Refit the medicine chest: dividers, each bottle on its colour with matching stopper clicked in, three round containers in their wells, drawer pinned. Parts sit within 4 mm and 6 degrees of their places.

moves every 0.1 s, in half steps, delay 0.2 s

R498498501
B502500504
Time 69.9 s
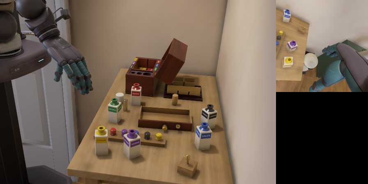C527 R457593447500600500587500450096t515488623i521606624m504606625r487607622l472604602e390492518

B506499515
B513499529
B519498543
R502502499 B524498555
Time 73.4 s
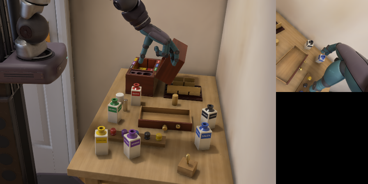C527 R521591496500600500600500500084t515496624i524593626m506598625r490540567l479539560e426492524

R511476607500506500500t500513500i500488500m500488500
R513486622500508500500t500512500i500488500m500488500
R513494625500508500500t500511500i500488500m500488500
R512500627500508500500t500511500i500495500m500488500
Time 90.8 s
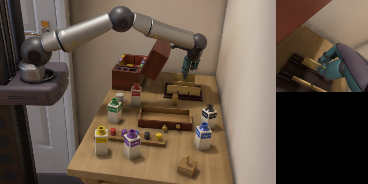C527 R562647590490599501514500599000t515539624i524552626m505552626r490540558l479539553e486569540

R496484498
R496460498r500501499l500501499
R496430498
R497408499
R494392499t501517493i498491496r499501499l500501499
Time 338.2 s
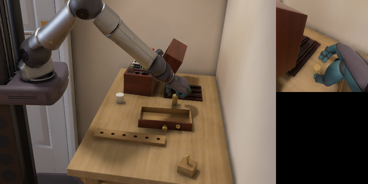C527 R547650545497588547600500507038t515520625i524574625m507573626r490540566l479540560e463547488

Rt500504500i500494500m500494500
Rt500505500i500494500m500494500
Rt500505500i500494500m500494500
Rt500505500i500494500m500494500
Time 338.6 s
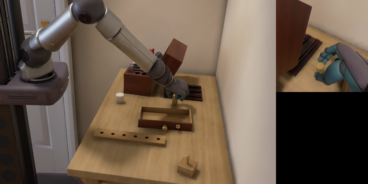C527 R547652546497588547600500507026t515525625i524567626m507565626r490540566l479540560e463548488

Rt499500500i500494500m500499499
Rt499502500i500498500m500497499
Rt500511497i499497498m499494497r500500499l500500499
R498498501t501519494i498494497m499491496r500500497l500500497
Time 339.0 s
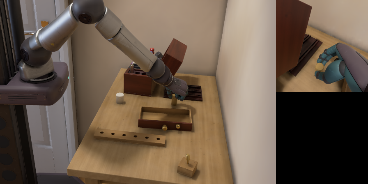C527 R547652546497588547600500507021t515526625i524561626m507562626r490540566l479540560e463548488

R498490501t502524492i498491496m499489495
R498478501t502522493r500500497
R497472499t502520494m500488495r500500497l501501498
R497472499l501501498
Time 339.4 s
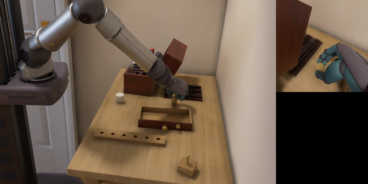C527 R547652546497588547600500507017t515529624i524561625m506561626r490540563l479540557e463547489

R499480498r500500497l501501498
Rt501521493m499489495r500500497l500500498
hold
Rr500501498l500500498
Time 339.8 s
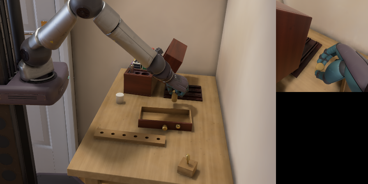C527 R547648546497588547600500507017t516528624i524561625m507561626r490540560l479541555e461544491

hold
hold
R491478501499498498500r499501499l500501499
R481458503499496498500
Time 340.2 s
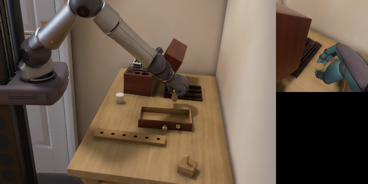C527 R547647546497588547600500507017t516529624i524561625m506561626r490541558l479541552e461544491

R457436506499490498500
R431430511499484498500r500501499l500500499
R409432513500480500500
R399438517502478499500
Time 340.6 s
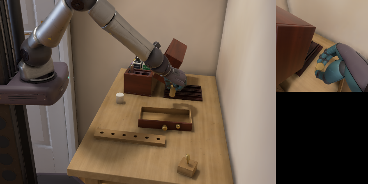C527 R541638547495589546599499512017t516529624i524561625m506561626r490542557l478542552e454536492

R395444522502476499500
R396450530501474497500
R403452545501472497500
R411456561502470499500
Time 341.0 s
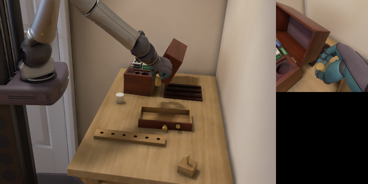C527 R523628551490589545597498525017t516529624i524561625m506561626r490542556l478541551e440528491

R427462582503470498500
R442472596503472498500
R458490602503476498500
R468508599503478501500
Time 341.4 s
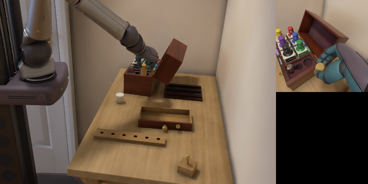C527 R509622564484588544591496541017t516529624i524561625m506561626r490542556l478541551e433524493

R478526571503484501500
R489536538
R494530513
hold
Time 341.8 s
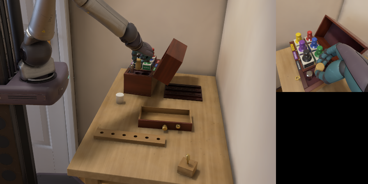C527 R505626578479588543586496551017t516529624i524561625m506561626r490542556l478541551e441527494

hold
hold
hold
hold
R499498498
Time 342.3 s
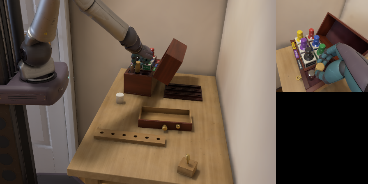C527 R505627578479588543586495551017t516529624i524561625m506561626r490542556l478541551e443529493

R501498497
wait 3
Rt500520493r500501499
R497504499502500499500
R498508497
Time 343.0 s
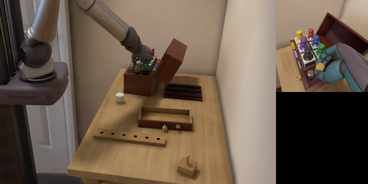C527 R505627578479588543586495551017t516529624i524561625m506561626r490542556l478541551e443529493

R498512497
R499512498
R497512499
R497514499
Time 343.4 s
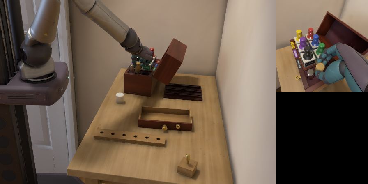C527 R505629577480587544586495551017t515529624i524561625m506561626r490543556l478541551e445530491

R497498499
hold
hold
hold
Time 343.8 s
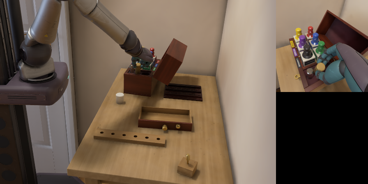C527 R505629577480587544586495551017t515528624i524559624m506561625r490543556l478541551e445531491

hold
hold
R498498501499500498500
R497496502493500497500
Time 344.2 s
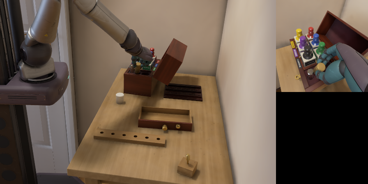C527 R505629577480587544586495551017t515529624i524559624m506561626r490543556l478541551e445531491

R496496505485500495500
R494496506473500491500
R495496508468500487500
R495494508466500488500
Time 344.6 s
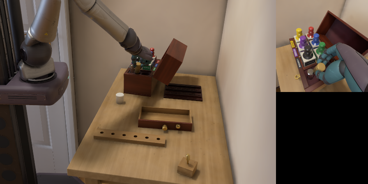C527 R505629578482591537586497551017t515529624i524559624m506561626r490543556l478541551e442526498

R497496507472500489500
R498498504
R498504501491500496500
R498510497
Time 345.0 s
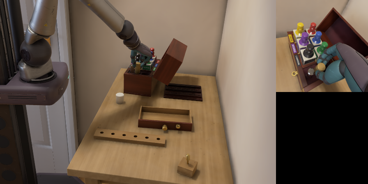C527 R505629579487597522586500552016t515529624i524559624m506562626r490543556l478541551e437519514

R497512499
R497512499
R497512499
R497512499
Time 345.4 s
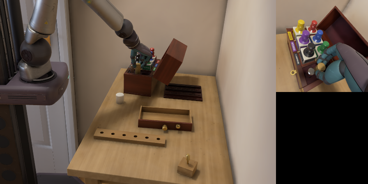C527 R505631579488597519586500552017t515529624i524559624m506562626r490543556l478541551e438519515

R497512499
R499512498
R499510498
hold
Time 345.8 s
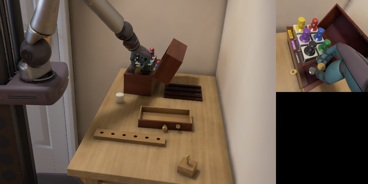C527 R505633579488597519586501552017t514529624i524559624m506562626r490543556l478541551e440520514

R497498499
hold
Rt502520494i498493498m500488495
hold
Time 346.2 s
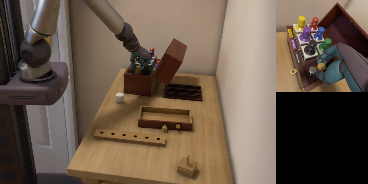C527 R505633579488597519586500552017t515529624i524559624m506561626r490543556l478541551e440520514

hold
hold
Rt501515496i499494498m500491496
Rt500504499i500498499m500497499
Rt500499500i500501500m500501500
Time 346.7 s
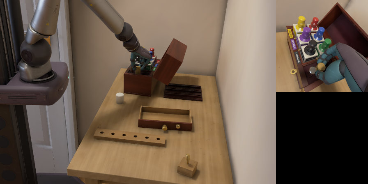C527 R505633579488597519586500552017t515528624i523560625m506562626r490543556l478541551e440520514

Rt500497500i500504500m500503500
Rt500496500i500507500m500507500r500500501
Rt500496500i500507500m500508499r500499502l500499501
R498498497t501499500m500505499r500498506l501498505
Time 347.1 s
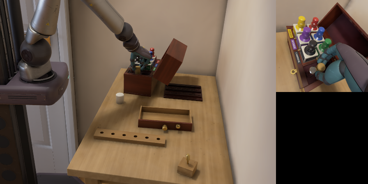C527 R505633579488597519586501552024t514525624i523563625m506565626r490543556l478541551e440520514

Ri500504501m500501500r500499504
R499494498r500499506
R497480499t500501500r500499505l500500502
R497464499l500500502
